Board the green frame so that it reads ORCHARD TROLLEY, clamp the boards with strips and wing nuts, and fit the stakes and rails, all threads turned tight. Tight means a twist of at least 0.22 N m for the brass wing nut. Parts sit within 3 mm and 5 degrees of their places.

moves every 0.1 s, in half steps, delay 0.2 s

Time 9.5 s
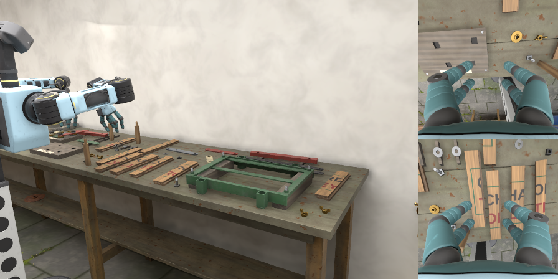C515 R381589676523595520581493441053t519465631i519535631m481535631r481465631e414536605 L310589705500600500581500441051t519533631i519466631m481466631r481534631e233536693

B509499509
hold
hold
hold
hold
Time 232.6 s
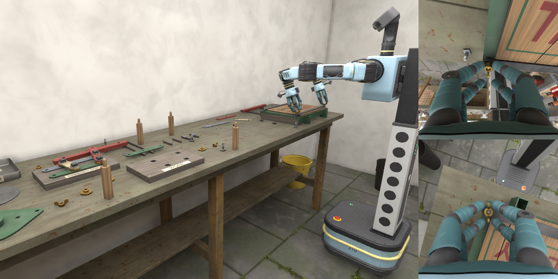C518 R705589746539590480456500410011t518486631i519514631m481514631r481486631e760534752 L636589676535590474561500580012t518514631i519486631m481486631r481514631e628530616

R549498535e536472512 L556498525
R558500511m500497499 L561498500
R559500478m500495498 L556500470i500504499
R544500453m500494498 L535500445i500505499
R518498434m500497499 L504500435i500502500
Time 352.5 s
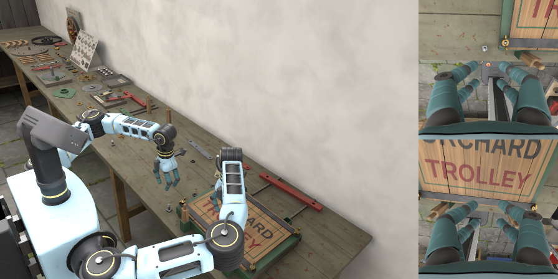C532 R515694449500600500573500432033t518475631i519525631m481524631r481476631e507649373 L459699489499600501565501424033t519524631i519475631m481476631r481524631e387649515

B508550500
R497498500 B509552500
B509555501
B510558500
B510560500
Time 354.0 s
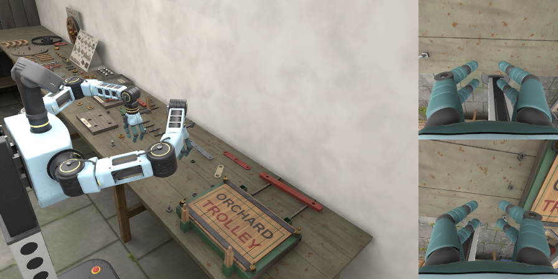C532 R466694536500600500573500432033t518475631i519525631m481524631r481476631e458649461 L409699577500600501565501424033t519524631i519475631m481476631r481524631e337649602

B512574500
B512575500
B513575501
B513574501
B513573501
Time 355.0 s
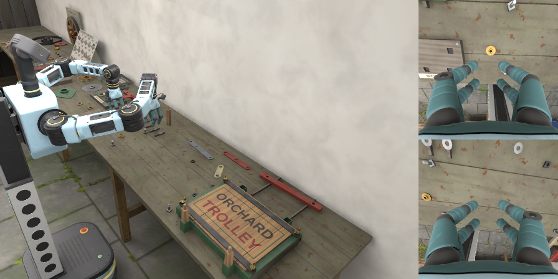C532 R426694606500600500574500432033t518475631i519525631m481524631r481476631e419649530 L370699647500600500565501424033t519524631i519475631m481476631r481524631e298649671

B511565501
B511563501
B511562500
B510559500
B509556500
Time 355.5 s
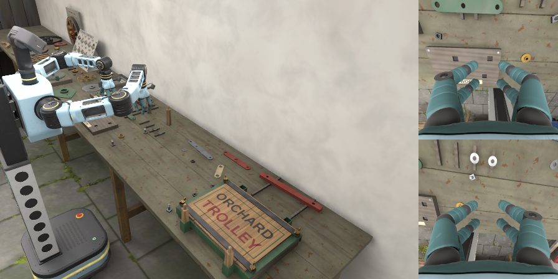C532 R409694637500600500574500432033t518475631i519525631m481524631r481476631e402649561 L352699677500600500566501425033t519524631i519475631m481476631r481524631e280649702

B509553501
B509551500
B508548500
B507545500
B507541501
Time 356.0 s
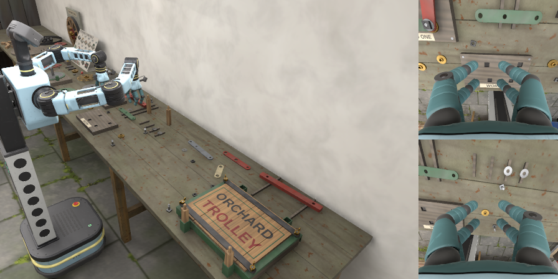C532 R395694662500600500574500432033t518475631i519525631m481524631r481476631e388649586 L338699702500600500566501425033t519524631i519475631m481476631r481524631e266649726

B507537500
B506534500
B505531500
B504527500
B504523500
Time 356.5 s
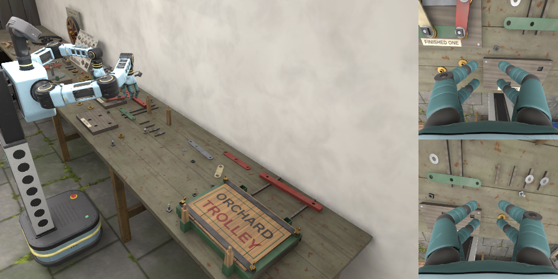C532 R385694679500600500574500433033t518475631i519525631m481524631r481476631e378649603 L328699719500600500566501425033t519524631i519475631m481476631r481524631e256649744

B503519500
B503515500
B502511500
B501508500
B501504500
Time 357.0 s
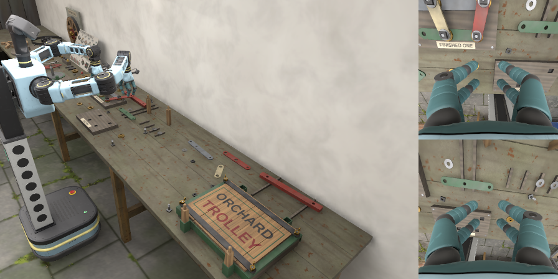C532 R380694688500600500574500433033t518475631i519525631m481524631r481476631e373649612 L323699728500600500566500425033t519524631i519475631m481476631r481524631e251649752

B506501500
B516501500
B528502500
B538503500
B543504500
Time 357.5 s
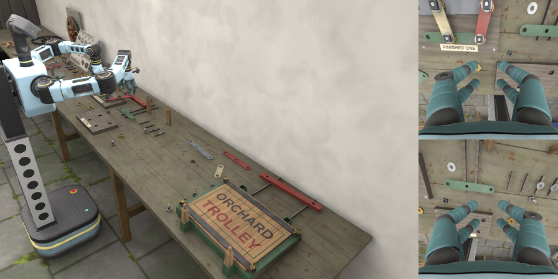C532 R384693691500600500574500432033t518475631i519525631m481524631r481476631e377649617 L327699732500600501566501425033t519524631i519475631m481476631r481524631e255649757

B544504500
B539504500
B530503500
B518502500
hold
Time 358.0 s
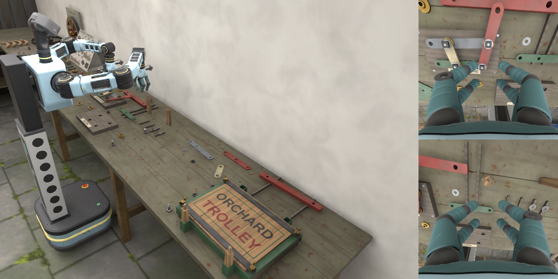C532 R400694708500600500574500433033t518475631i519525631m481524631r481476631e392649631 L343700748499600500566501425033t519524631i519475631m481476631r481524631e270649772

hold
hold
hold
hold
hold
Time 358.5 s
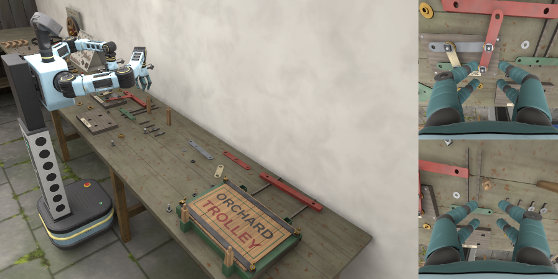C532 R400693708500600500574500433033t518475631i519525631m481524631r481476631e393649632 L343699748500600501566501425033t519524631i519475631m481476631r481524631e271649773

hold
hold
R499498492
R504500485
R509500472500502500500
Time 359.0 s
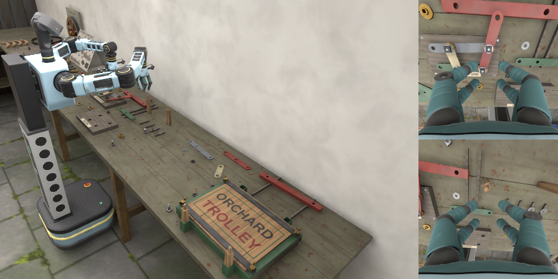C532 R400694708500600500574500433033t518475631i519525631m481524631r481476631e393649632 L343699749500600501566501425033t519524631i519475631m481476631r481524631e271649773

R512498461500504500500
R514498455
R512498459500504500500
R510498467
R507498478500502500500
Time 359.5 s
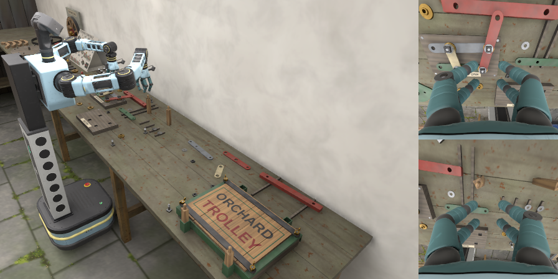C532 R403694701500600500572500431033t518475631i519525631m481524631r481476631e394649625 L343699749500600500566501425033t519524631i519475631m481476631r481524631e271649773

hold
hold
hold
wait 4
R496500499
hold
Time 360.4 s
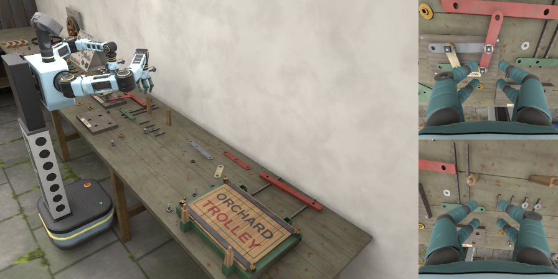C532 R404694699500600500572500430033t518475631i519525631m481524631r481476631e395649623 L343699749500600500566501425033t519524631i519475631m481476631r481524631e271649773

hold
R498498499
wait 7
R496506505500494500500
R497514513500484500500
R496530528500466500500
R498542539500450500500
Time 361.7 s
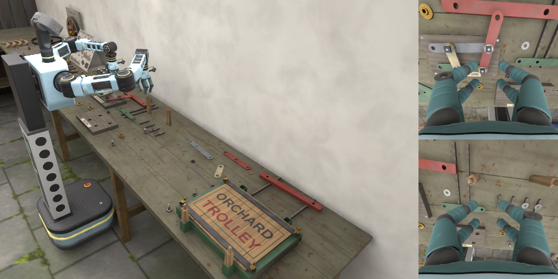C532 R404694699500600500574500433033t518475631i519525631m481524631r481476631e394650624 L343699749500600501566501425033t519524631i519475631m481476631r481524631e271649773

R497550546500440500500
R497552546501440498500
R496550538501454498500
R497548523501470498500
R497546510
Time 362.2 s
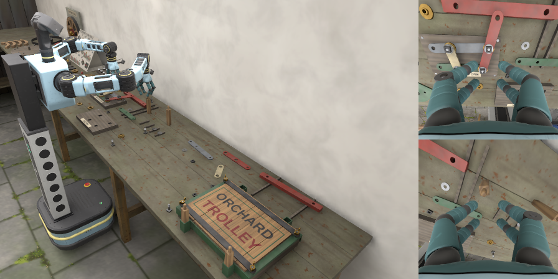C532 R404704708500600500594500465033t518475631i519525631m481524631r481476631e393654632 L343699749500600500566501425033t519524631i519475631m481476631r481524631e271649773

R498546503
R497546500
R498546499
R498538499
R498528499t500506500i500493500m500495501r500505501
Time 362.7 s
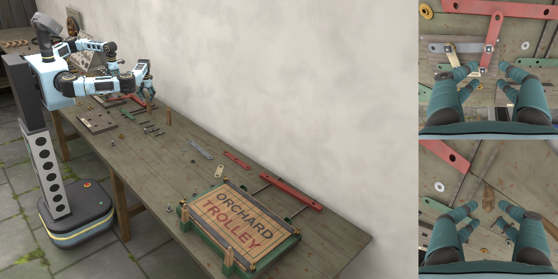C532 R404715710500600500596500471033t518475631i519525631m481524631r481476631e393658634 L343699749500600500566501425033t519524631i519475631m481476631r481524631e271649773

R498516499t500512500i500488500m500489501r500511501
Rt500507500i500494500m500494500r500506500
Rt500507498i500490497m500490497r500510497
Rt500512495i500479491m500482492r500518492
R498500499t500518491i500471485m500475487r500525487
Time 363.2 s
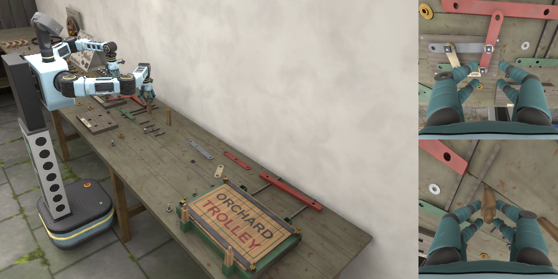C532 R404718710500600500596500471019t518483631i519518632m481515631r481484631e393660634 L343699749500600500566501425033t519524631i519475631m481476631r481524631e271649773

Rt500517492m500481490r500519490
Rt500518492i500472486r500515492
Rt500517493
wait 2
R498490499 L498498509
R498480499 L498496519
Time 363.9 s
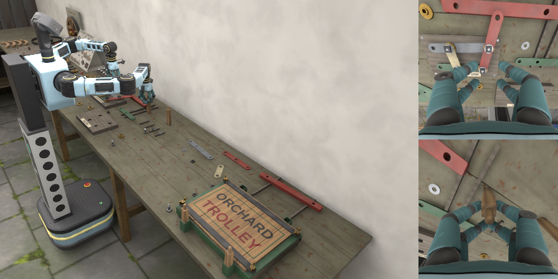C532 R404719710500600500596500471016t518485630i519517631m481505627r481494627e393660634 L343699749500600500566501425033t519524631i519475631m481476631r481524631e271649773

R498466499 L498492542
R497454498 L496488563
R497440498 L495484590
R498428499 L496482606
R498414499 L495482610
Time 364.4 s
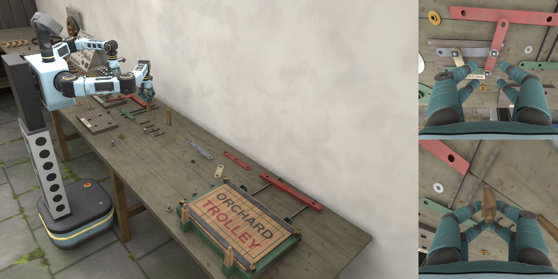C532 R403712710500600500596500471016t518485630i519517631m481505627r481494627e393657634 L343698758499600500566500425033t519524631i519475631m481476631r481524631e269649774

R498408499 L494482605
R500414497 L495484588501500498500
R500426497 L496486570
R500446497 L497490549
R497464498 L498492532
